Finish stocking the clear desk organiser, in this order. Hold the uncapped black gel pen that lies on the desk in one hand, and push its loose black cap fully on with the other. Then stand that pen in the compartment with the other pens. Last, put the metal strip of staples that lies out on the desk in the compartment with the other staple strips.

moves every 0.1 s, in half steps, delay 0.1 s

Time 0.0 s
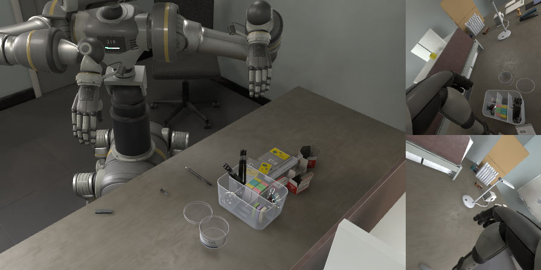C536 R431651464500600500499500400081t513490603i518589604m503590605r489590602l476588586e352611501 L536637505500600500500500600080t513510603i518411604m503411605r489410602l476412586e555647583

hold
Lm500501500
Li498500500m500516499r500509501l500502501
Li496500500m500537488r500536496l502520506
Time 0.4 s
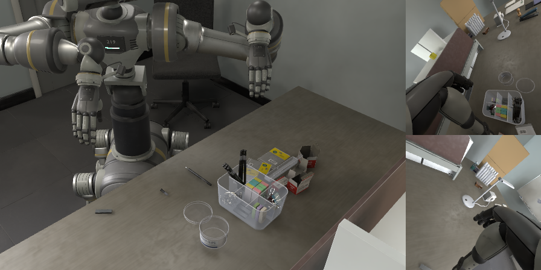C536 R431651464500600500499500400081t513490603i518589604m503590605r489590602l476588586e352611501 L536637505500600500500500600080t513510603i518411604m503412605r489410602l476412586e555647583

Li496500500m501546468r502553473l505545497
Li497500500m502534464r502542457l506551473
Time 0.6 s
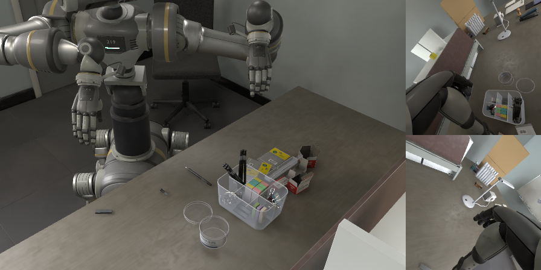C536 R431651464500600500499500400081t513490603i518589604m503590605r489590602l476588586e352611501 L536637505500600500500500600072t513510603i515411604m503440598r489436601l478426591e555647583

Lm501514474r502518463l503530461
Ll501509472
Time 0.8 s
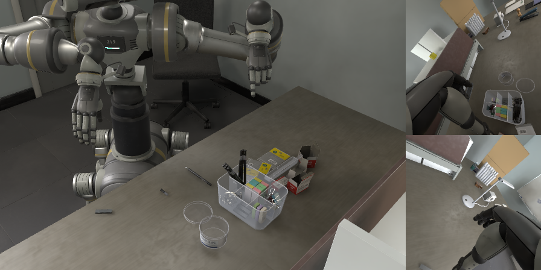C536 R431651464500600500499500400081t513490603i518589604m503590605r489590602l476588586e352611501 L536637505500600500500500600061t513510603i513411604m505462572r491466568l482466572e555647583

Lm500501495l501500489
Lm500500496r500500496l501500495
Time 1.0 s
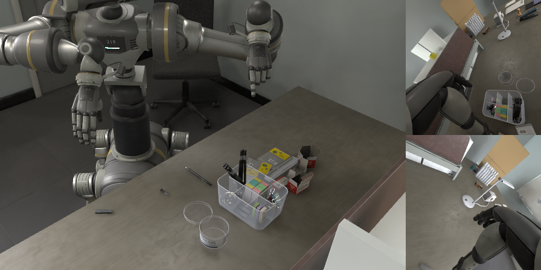C536 R431651464500600500499500400081t513490603i518589604m503590605r489590602l476588586e352611501 L536637505500600500500500600061t513511603i513411604m505463566r491466559l482467554e555647583

Rm500499500
Ri498500500m500484499r500491501l500498501 Lr500500498
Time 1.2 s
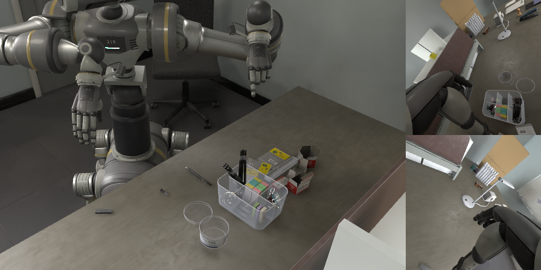C536 R431651464500600500499500400081t513490603i518589604m503590605r489590602l476588586e352611501 L536637505500600500500500600061t513511603i513411604m505463563r491466557l482468551e555647583

Ri496500500m500463488r500464495l502480506
Ri496500500m501454468r502447472l505455497
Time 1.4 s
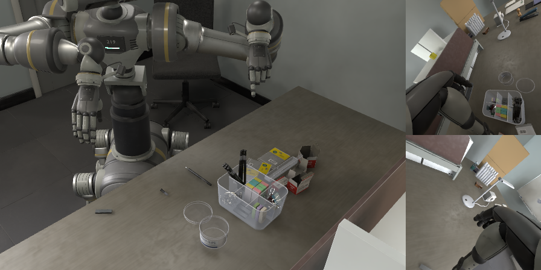C536 R431651464500600500499500400081t513490603i517589604m503579605r489583603l477586587e352611501 L536637505500600500500500600061t513511603i513411604m505463562r492467556l482467550e555647583

Rm502466464r502458456l506449473
Rm501486474r502482464l503470461
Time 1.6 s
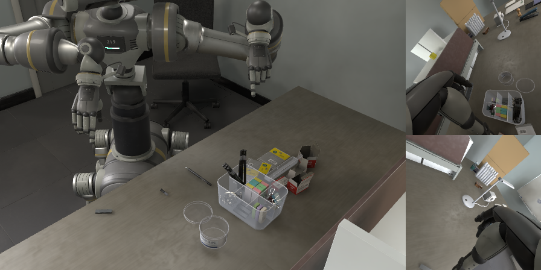C536 R431651464500600500499500400064t513490603i514589604m504544583r490541585l480552588e352611501 L536637505500600500500500600061t513511603i513411604m505463562r492467556l482467550e555647583

Rl502491469
Rm500499494l500500489
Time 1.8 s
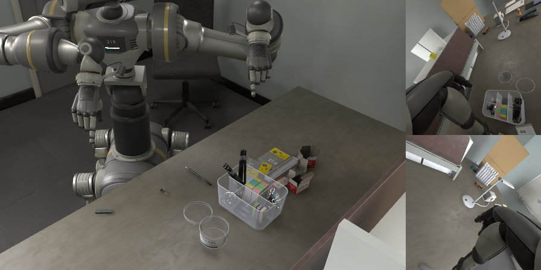C536 R431651464500600500499500400060t513489603i513588604m505537567r491533560l482532558e352611501 L536637505500600500500500600061t513511603i513411604m505463562r492467556l482467550e555647583

Ri499499500r500501496l500500496
R506510505500504500500t500503501i499496501 L494512501500504500500t500496501i500503501
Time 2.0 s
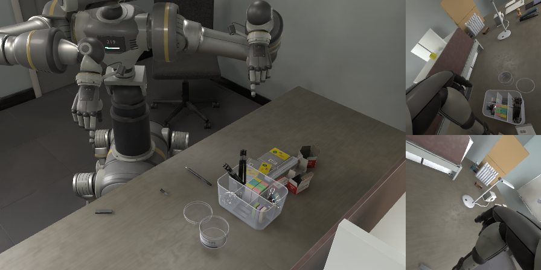C536 R431651464500600500499500400060t513489603i513588604m505537564r492533559l482532552e352611501 L536637505500600500500500600061t513511603i513411604m505463562r492467556l482467550e555647583

R513524513500510500500t500507501i500493499 L485530503500510500500t500493501i500507501
R525546524498516499500t500509499i500493494r500500499 L474556508500516500500t500491499i500509498
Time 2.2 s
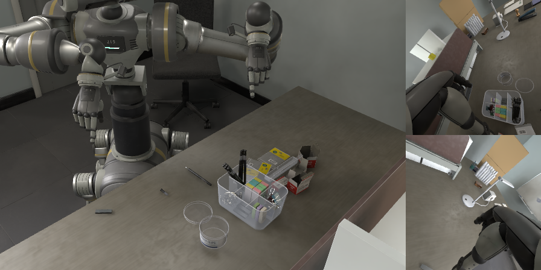C536 R431652465500600500497500400056t513491604i513583606m505536563r491534556l482533551e352611500 L535639506500600500502500600058t513508604i513413604m505463562r492467556l482467550e555647583

R533562533498524496500t500510494i500491490 L464576510500522500500t500491494i500510493
R538574539500528497500t500510489i500492488 L459588511500526500500t500490489i500509489
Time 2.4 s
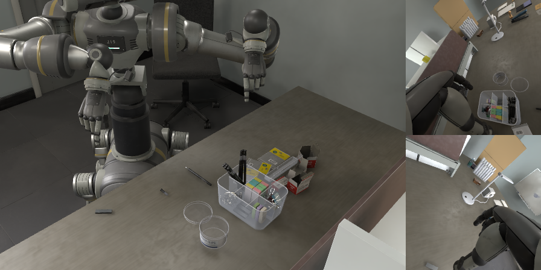C536 R434658468501600499490499400046t513498604i513576602m505536563r491534556l482533550e355613499 L532646507500600500509500600047t513502604i513421604m505463562r492467556l482467550e553651585

R540574540500528497500t500510488i500491491 L456590512500528500500t500490488i500509489
R540576540500528497500t500510492i501491496 L457590513500528500500t500490492i500509493
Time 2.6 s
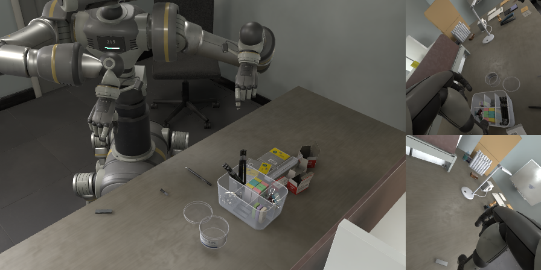C536 R439666472502600499479500402036t513505596i513570594m505536563r492534555l482533550e361617497 L527656508500600501519499598037t513495596i513428596m505463562r492467556l482467550e551658589

R540574540498530496500t500510496i501491499 L457590513500528500500t501490496i501509497
R540574540500530497500t501510499i501490500e572532495 L456592512500528500500t501490499i501510500e471538541
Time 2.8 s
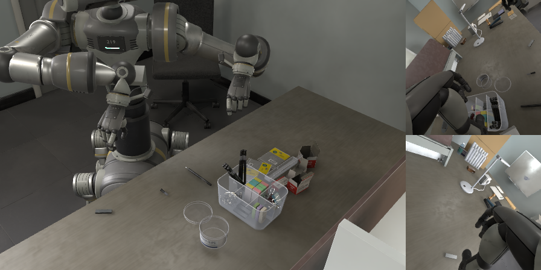C536 R443674476503600499469500405026t513511591i513565592m505536563r492534555l482533550e368621496 L523665509500600501529499596028t513489591i513434591m505463562r492467556l482467550e548663592

R541574539498528499500t501510500i500495500e573524500 L456592512499526502500t501490499i501505500e472532539
R539574538497528498500t500504500i500499500e569544502 L457590513499526502500i501505500
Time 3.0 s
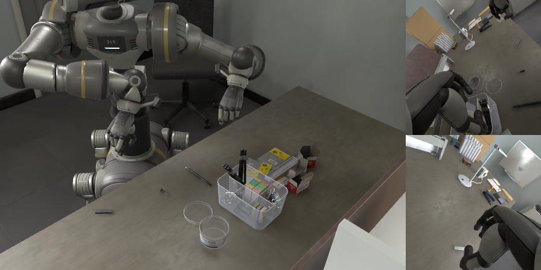C536 R447682481504600498459499409017t514517591i514559592m505536563r492534555l482533550e375625495 L518675510500600500539500592018t514483591i514440592m505463562r492467556l482467550e545668596

R536578538498526496500t500502498i501495497m500500498r500500499l501500499e557586508 L457590513500526500500t499501500i500502499
R536580535500524497500t500495500i501498500m501500500r500499500l501500500e549610518 L457592510500526500500t500498498i502510496m500500498r500499498l500500498
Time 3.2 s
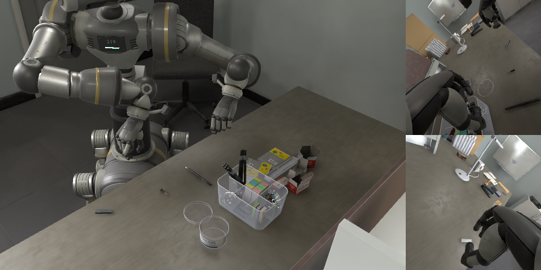C536 R452690485504600496450499414014t514521591i514558592m505536563r492534555l482532550e383629496 L513685512500600500548500588013t514478590i514442591m505463562r492467556l482467550e542671600

R536578535500524497500t500498500i500499501r500500501e549602525 L459590511500524500500t500504500i500502500m500501500r500499500l500500499
R536578535500522497500t501503500m500500501r500500501e547596531 L460590512500522500500t501500500m500500501l500500501
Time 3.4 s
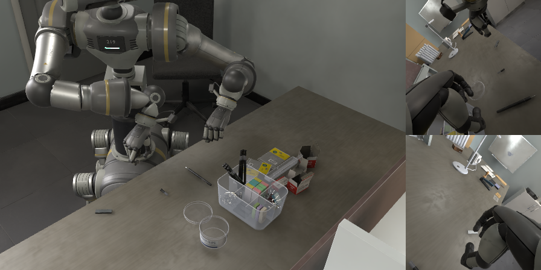C536 R455699489505600496442500419015t514519590i515556591m505536562r492534555l482532550e388641497 L509695513500600500556500583011t514478590i515446589m505463561r492466555l482467549e539673603

R533580533498518499500t501507498i501494498m500500499r500500499l500500499e544582534 L461592511500520500500t500498500i499501501r500500501l500500501
R530582530498516499500t501513495i502487493m500500497r500500497l500500498e541574539 L461592511500518500500t500490497i501509496m500500498r500500498l500499499
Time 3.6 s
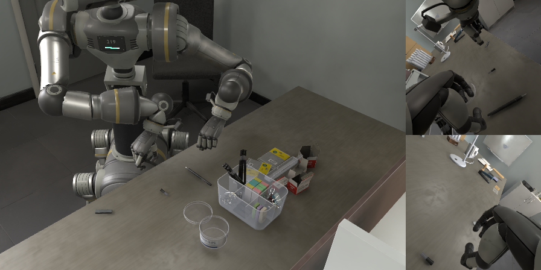C536 R459707492505600495436500423013t514521590i514556592m505536562r492534556l482532550e393651500 L504705514500600501562500578013t514480590i515445591m505463562r492466555l482467550e537675605

R530578530498516499500t500501500i500501500m500501500r500501500l500501500e536570542 L464588510500516500500t500499501i500499501m501500500r500501500l501500500
R523564525500512497500t500497502m500500501r500500501l500500501e529554535 L471570508499512502500t500501501m500500501l500500501
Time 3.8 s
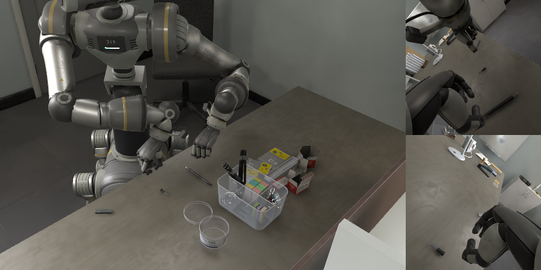C536 R462716495505600494431500427001t515528588i516548588m506536560r492534554l482533549e398659504 L500715515500600501567500574005t514474589i515450589m505464561r492466554l482467549e535677606

R515544514498506499500e519530522 L481548505499508502500r500500501l500500501
R508524506498502499500 L490526503498504499500
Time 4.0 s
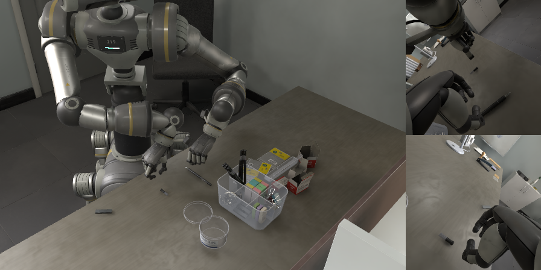C536 R465722498506600494428500430008t515524590i515554591m505536562r492534555l482533550e401666509 L498722516499600500570500571009t514476590i515445592m505463562r492467555l482467550e533679606

R502508504500502500500 L496510502
hold
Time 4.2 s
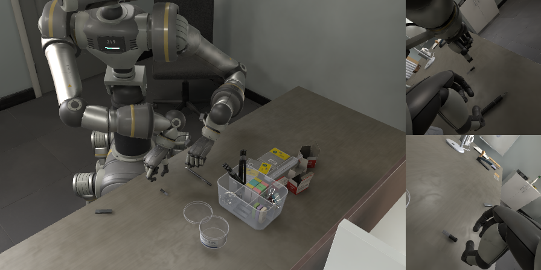C536 R466724498506600493428500431010t515523590i515556591m505536562r492534555l482533550e403667510 L497724516500600500571500570010t514477590i515444592m505463562r492466555l482467550e533680607

R500500500
hold
R504506495e501508506 L498506503
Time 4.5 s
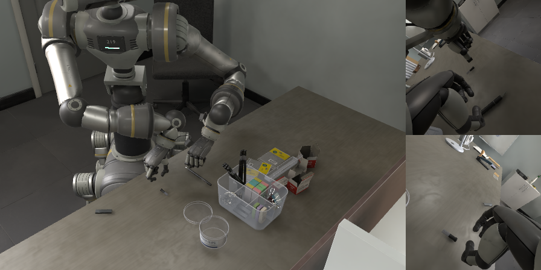C536 R465724498506600494428500431010t515523590i515556591m505536562r492534555l482533550e403667510 L497724516500600500571500570010t514477590i515444592m505463562r492466555l482467550e532680607

R510516487500498500500e503518512 L491516508
R515528481500496500500e509520514 L487528510500498500500
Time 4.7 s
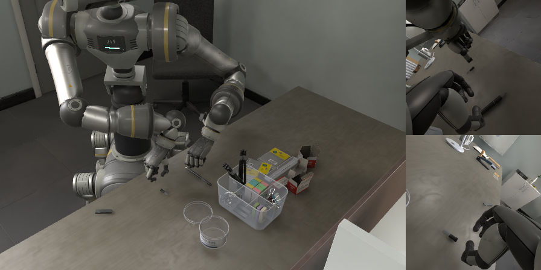C536 R466724498506600494428500431010t515523590i515556591m505536562r492534555l482533550e403668511 L496724517500600500571500570010t514477590i515444592m505463562r492466555l482467550e532680607

R516536479e515514514 L486538512
R513538483500498500500e513510513 L490538510
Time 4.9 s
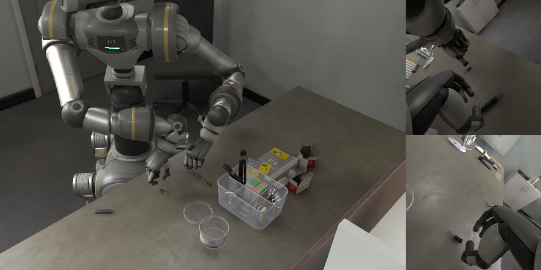C536 R467727496506600494429500430010t515523590i515556591m505536562r492534555l482533550e404670512 L495727518500600500571500571010t514477590i515444592m505463562r492466555l482467550e531681608

R509532489e509514514 L494532508
R504524495e501518516 L498524503
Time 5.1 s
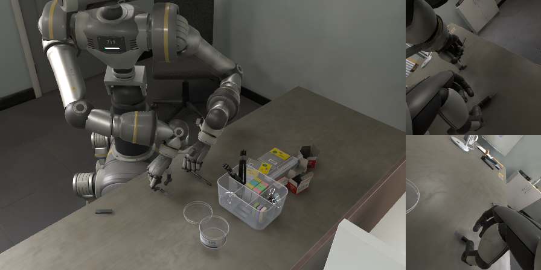C536 R469732494506600494429500430010t515523590i515556591m505536562r492534555l482533550e406671514 L494732519500600500570500571010t514477590i515444592m505463562r492466555l482467550e529683609

R501516498e497518513 L499516502
R500510500e497512508 L500508500
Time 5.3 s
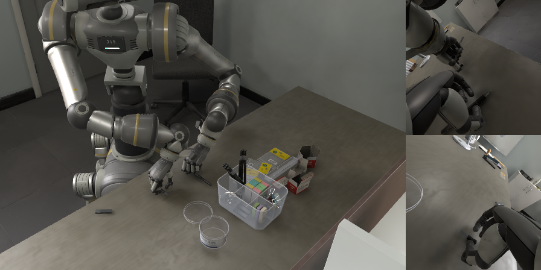C536 R469734494506600494429500429010t515523590i515556591m505536562r492534555l482532550e406673515 L494734519500600500571500571010t514477590i515444592m505463562r492466555l482467550e528683610

Re498506503
hold
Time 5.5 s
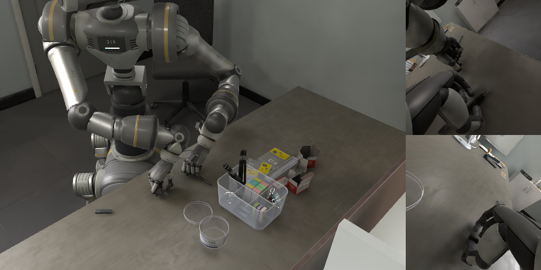C536 R469735494506600494429500429010t515523590i515556591m505536562r492534555l482533550e406675516 L494735519500600500571500571010t514477590i515444592m505463562r492466555l482467550e528684610

hold
L500500500
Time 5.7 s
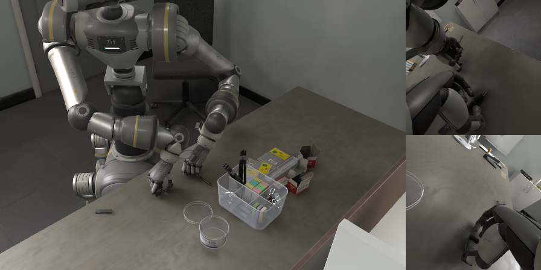C536 R469735494506600494429500429010t515523590i515556591m505536562r492534555l482533550e406675516 L494735519500600500571500571010t514477590i515444592m505463562r492466555l482467550e528684610

R500504500 L500504500
R500506500 L500506500
hold
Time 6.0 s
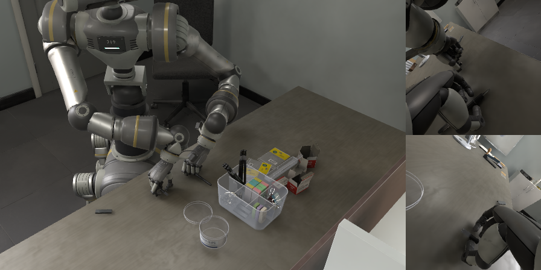C536 R469736494506600494429500429010t515523590i515556591m505536562r492534555l482533550e406675516 L494736519500600500571500571010t514477590i515444592m505463562r492466555l482467550e527684610

R500504500 L500504500
R500506500 L500506500
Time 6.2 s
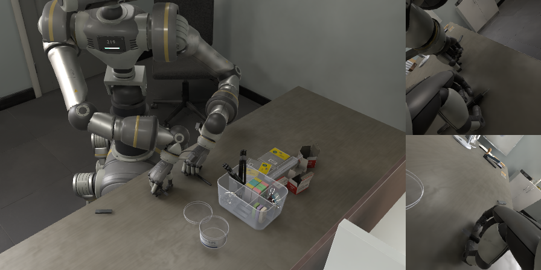C536 R469736494506600494429500429010t515523590i515556591m505536562r492534555l482533550e406675517 L494736519500600500571500571010t514477590i515444592m505463562r492466555l482467550e527684610

Rt500502500i500498500 Lt500498500i500502500
R500508500t500505501i500496501 Lt500495500i500504500
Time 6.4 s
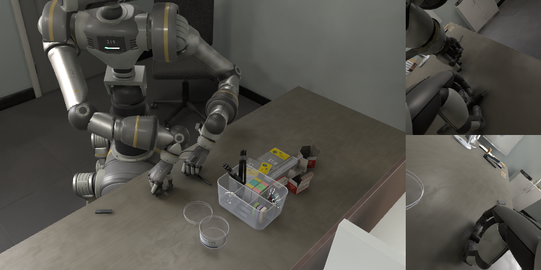C536 R469736494506600494429500429010t515523590i515556591m505536562r492534555l482533550e406675517 L493736519500600499571500571010t514477590i515445591m505463562r492466555l482467550e527684610

hold
Ri500496501 Li500504501
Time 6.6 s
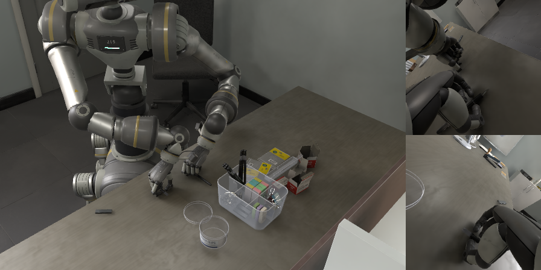C536 R469736494506600494429500429007t515526590i515553591m505536562r492534555l482533550e407675517 L493736519500600499571500571006t514474590i515447591m505463562r492466555l482467550e527684610

Ri500496501 L500506500i500504501
Rt500501500i501496500 Li500504501
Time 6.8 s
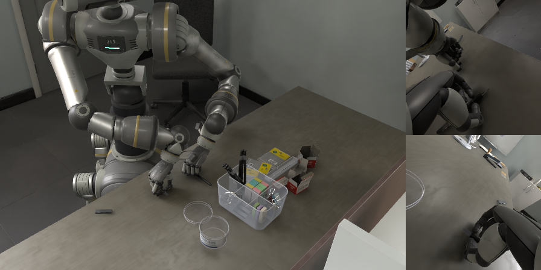C536 R469736494506600494429500429004t515527590i515551591m506536562r492534555l482533550e407675517 L493736519500600499571500571003t514472590i515449591m505463562r492466555l482467550e527684610

R498506499t500501500i501496500 Lt500498501i500504501
Rt500502501i500496501 Lt500497501i500504501
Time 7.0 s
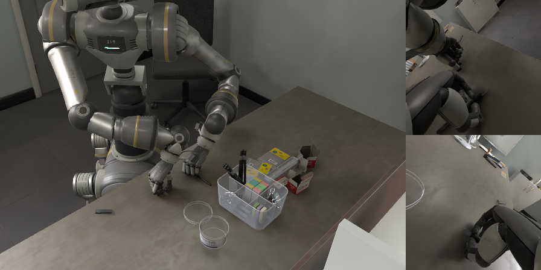C536 R469736494506600494429500429002t515528590i516549591m506536562r492534555l482533550e407675517 L493736519500600499571500571002t514472590i515451591m505464562r492466555l482467550e527684610

Rt500503501i500496501 Li500504501
R500508500t500499500i500501500 Lt501501500i500500501
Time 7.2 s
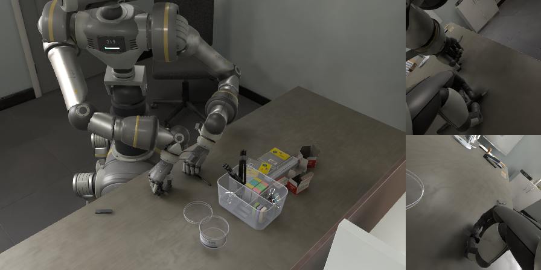C536 R469736494506600494429500429000t515529590i516547591m506536562r492534555l482533550e407675517 L493736519500600499571501571000t514471591i515453591m505464562r492466555l482467550e527684610

Rt501503498i501497498m500500499r500500499l500500499 Lt501496498i501504498m500500499r500500499l500500499
Rt501507496i501493496m500500497r500500497l501500498 Lt502492495i502508495m500500497r500500497l500500498
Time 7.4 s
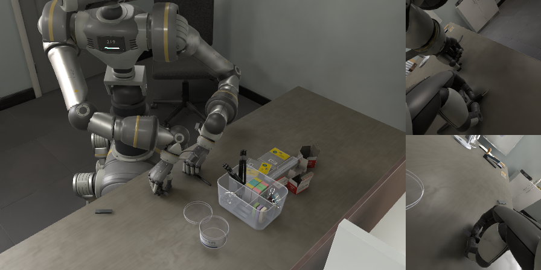C536 R469736494506600494429500429000t515529590i516547591m506536562r492534555l482532550e407675517 L493736519500600499570500571000t514471590i516453591m505464562r492466555l482467550e527684610

Rt501510495i502490495 Lt502489494i502510494l501500498
Rt501509496i502492496m500500497r500500498l501500498 Lm500500497r500500498l501500498
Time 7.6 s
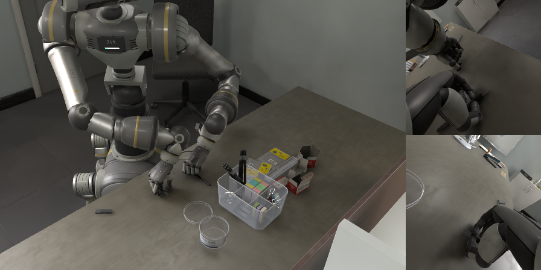C536 R469736494506600494429500429000t515530589i516546590m506536560r492534554l482533549e407675517 L493736519500600499571500571000t515470589i517454590m505463560r492466554l482467549e527684610

Rt501510496i502491496m500500497r500500498l501500498 Lm500500497r500500498l501500498
Rr500500498 L503506500t501490496r500500498
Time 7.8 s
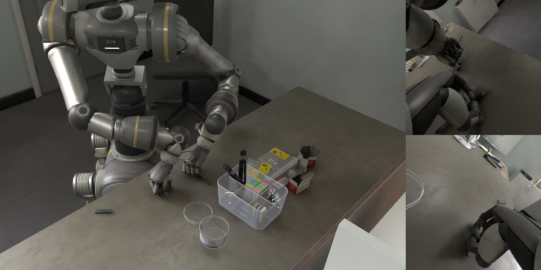C536 R469736494506600494429500429000t515530588i518545590m506536558r492534553l483533548e407675517 L493736519500600500571500571000t515469589i516454590m505463559r492466553l482467548e527684610

R501508498m500500497r500500498l500500498 Lm500500497r500500498l500500498
Li502509496r500500498l500500498
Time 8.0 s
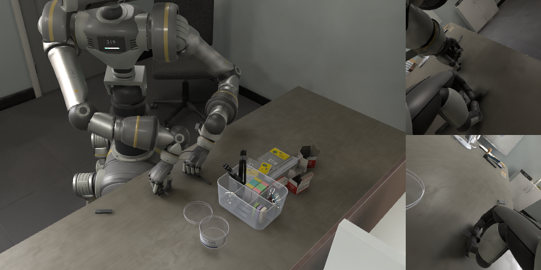C536 R469736494506600494429500429000t514530589i516545590m506536557r492534551l483533547e407675517 L493736519500600499571501571000t515469589i516454590m505463557r492466551l483467547e527684610

Rm500500498r500500498l500500498
Lm500500498r500500498l500499498
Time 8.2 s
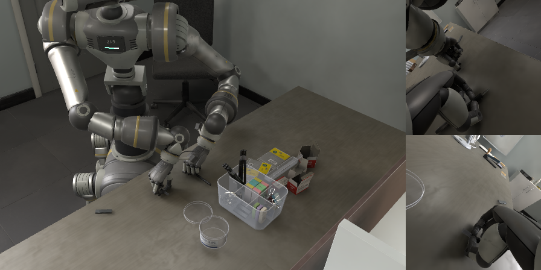C536 R469736494506600493429499429000t514530589i516545590m506536555r492533550l482533545e407675517 L493736519500600499571501571000t514469589i516454590m505463555r492466550l482467545e527684610

R498508499m500501498r500501498l500501499
R498506499 L503504500
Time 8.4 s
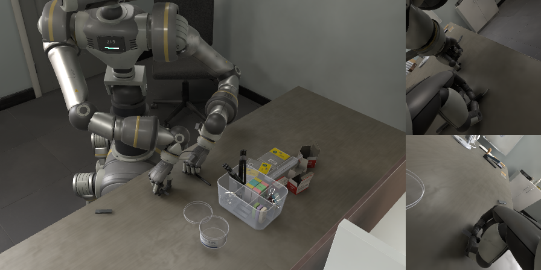C536 R469736494506600493429499429000t514530589i516545590m506536554r492533549l482533544e407675517 L493736519500600499571501571000t514469589i516454590m505463554r492466549l482466544e527684610

R498498499 L503498500m500499499r500499499l500499499
R498488499 L503488500
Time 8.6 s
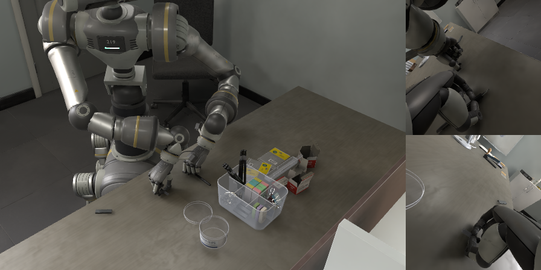C536 R469736494506600494429500429000t514530589i516545590m506537553r492534548l482533544e407675517 L493736520500600500571500571000t514469589i516454591m505463554r492466548l482466544e527684610

R500476500r500501499l500501499 L501474498
R500462500501498498500 L498460499499500502500
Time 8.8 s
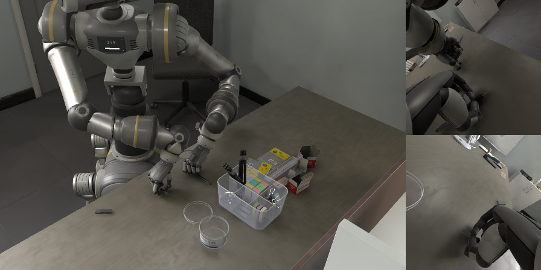C536 R469735493506600494429500429000t514531589i516545591m506537553r492534548l482534544e406675516 L494735519500600500571500571000t514469590i516454591m505462553r492466548l482465543e528684610

R500442503508498493500 L497442490495498506500i502510494r499499499
R498430506515496487500 L497424478490496510500
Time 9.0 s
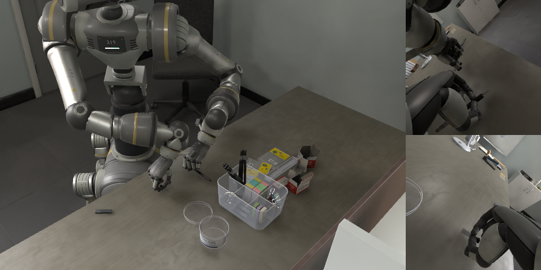C536 R469730494507600495430501429000t514531589i516545591m506537553r492535548l482534543e405674515 L493730519499600499570502571000t514469590i516454591m505462553r492465548l482465543e529682610

R497442508526494479500i502491494r499501499l500501499e456474469 L495418461478494519500e497506498
R496458509535494474500e450468467 L493426447469490527500
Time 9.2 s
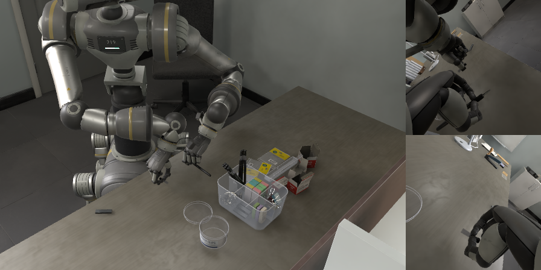C536 R469722495513599502431510428000t514531589i516545591m506537553r492535548l482535543e402671512 L493721516495600494569508572000t514469590i516454591m505462553r491465547l482465543e530681609

R497466510537494471500e445472470 L491442440467490530500
R496470512537492471500e444478475 L490456437464490530500
